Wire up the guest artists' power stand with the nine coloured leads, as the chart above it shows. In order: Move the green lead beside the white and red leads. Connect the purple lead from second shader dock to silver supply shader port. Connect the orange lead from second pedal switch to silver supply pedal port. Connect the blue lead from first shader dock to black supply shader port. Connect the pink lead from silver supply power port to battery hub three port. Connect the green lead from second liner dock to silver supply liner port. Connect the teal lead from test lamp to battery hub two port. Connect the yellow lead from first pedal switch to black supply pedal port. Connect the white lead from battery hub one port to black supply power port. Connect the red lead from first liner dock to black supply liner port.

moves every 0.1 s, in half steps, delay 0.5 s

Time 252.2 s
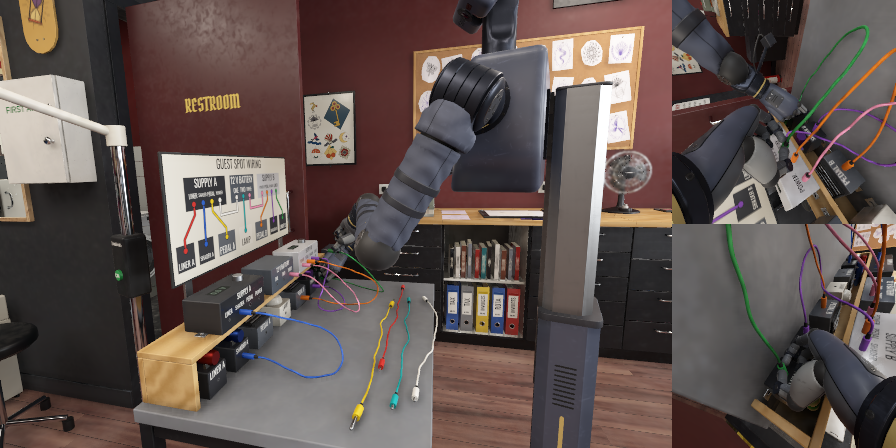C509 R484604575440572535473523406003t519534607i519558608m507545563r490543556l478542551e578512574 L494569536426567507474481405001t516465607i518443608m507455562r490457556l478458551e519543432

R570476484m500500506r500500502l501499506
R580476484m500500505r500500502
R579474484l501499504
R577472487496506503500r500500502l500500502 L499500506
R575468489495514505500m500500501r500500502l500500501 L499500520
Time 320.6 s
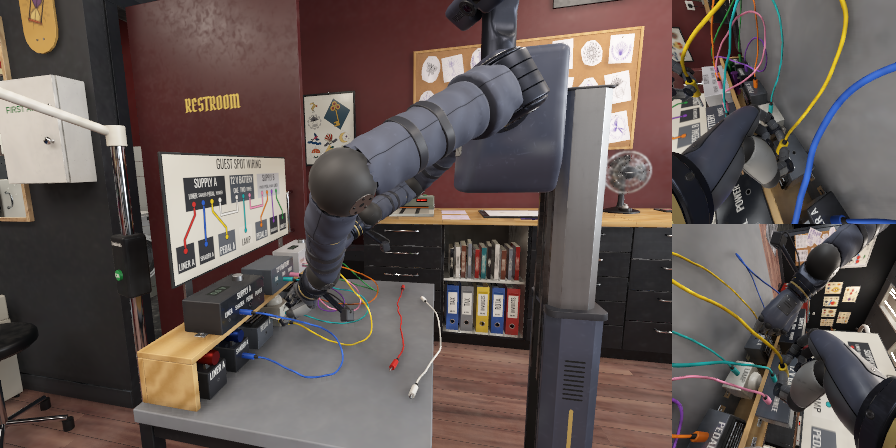C509 R482569492428568514474491404003t518533607i518557609m507544565r490542558l479541552e566519573 L463596461426567507474482405003t516466606i518441608m507455562r490457556l478458550e501506375

L492520501497498490500t501488494i502512493
L490508503t501490495i501511494
L485502504i502511494
L485498504l501500500
L490498503
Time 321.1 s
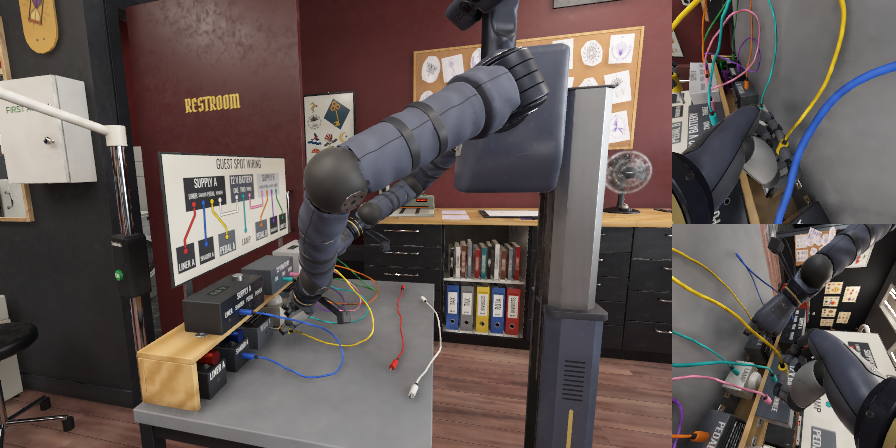C509 R482569492428568514473492404003t518533607i518557609m507544565r490542558l479541552e566519573 L463603461435576504473482405003t517466606i519442608m507455563r490457556l478458551e498505381

L494498501
Rt499505498
hold
hold
hold
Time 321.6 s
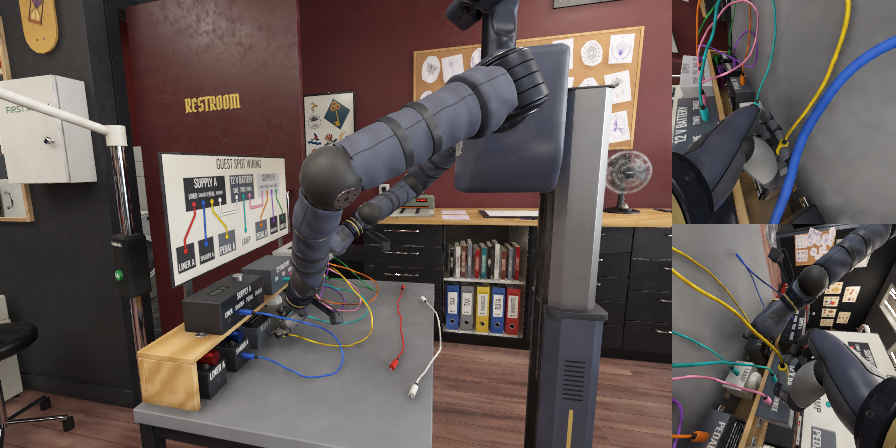C509 R482569492428568514474491404003t518533607i518557609m507544565r490542558l479541552e566519573 L459604462437577503473482405003t516466606i518441608m507455563r490457556l478458551e497504385

L488500501
L478498502
L475498503t501488494i502512493
L482498502502500500500t501486492i503514491
L488498501512500497500t502484491i504516490
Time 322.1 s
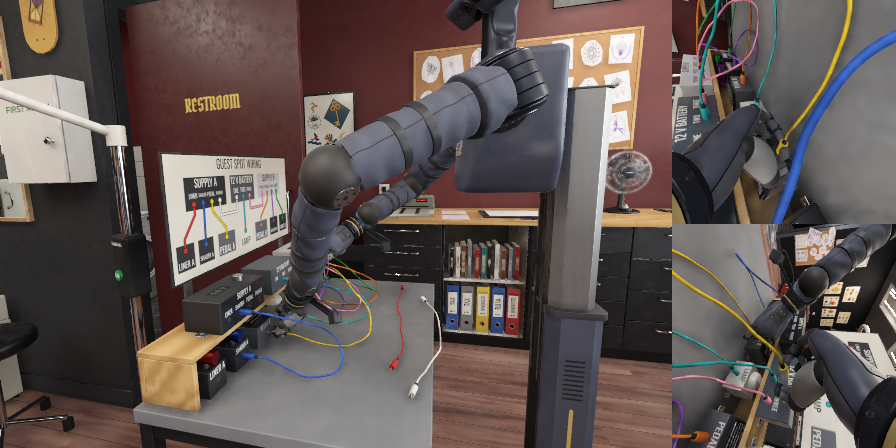C509 R482569492428568514474491404003t517533607i518557609m507544565r490542558l479541552e566519573 L459604462436577503473482405003t516466606i518441608m507455563r490457556l478458551e497504385

L490498499525498495500t502481489i504518488
L488498499531498493500t502479487i505520486
L488498497527500493500t502477485i505522484
L490498499504500500500
L490500503479500506500
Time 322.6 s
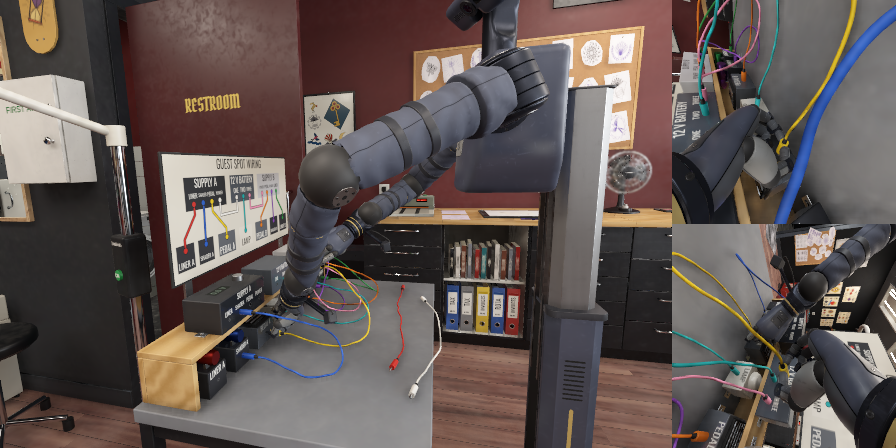C509 R482569492428568514474491404003t517533607i518557609m507544565r490542558l479541552e566519573 L457604463438578508472488405003t518466606i518442608m507455563r490457556l478458551e498506385

L489498505469500509500
L490498503471498509500
L488498499492498503500
L488498499519500496500
L488498499531500493500
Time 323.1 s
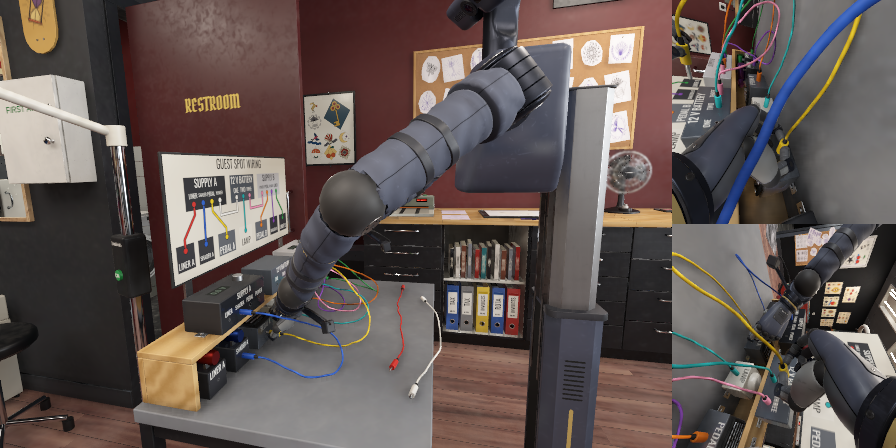C509 R483569492428568514474492404003t517533607i518557609m507544565r490542558l479541552e566519573 L457604463440579514472495404003t518466606i519442608m507455563r490457556l478458551e501511381

L488498497529498495500
L488500499508498501500
L488500501483500508500
L488498503468500513500
L488498503471498511500e450438557
